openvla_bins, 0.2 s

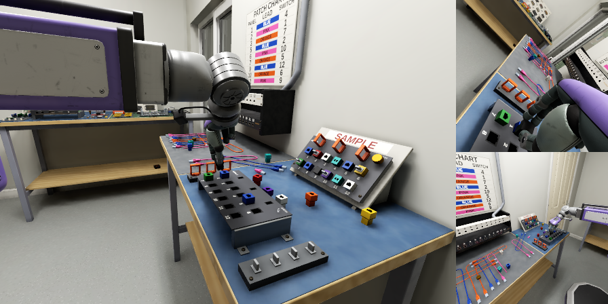R -25 14 539, 10 88 47, -25 -43 87, 14, tips 15 33 121, 23 62 123, 6 62 122, -8 28 66, -17 31 57. Base. Camera 285, 2 -96 -29

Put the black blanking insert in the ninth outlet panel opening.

126 147 111 133 114 121 0 128 128 128 128 128 128 128 128 128 128 128 128 128 128 128 128 128 128
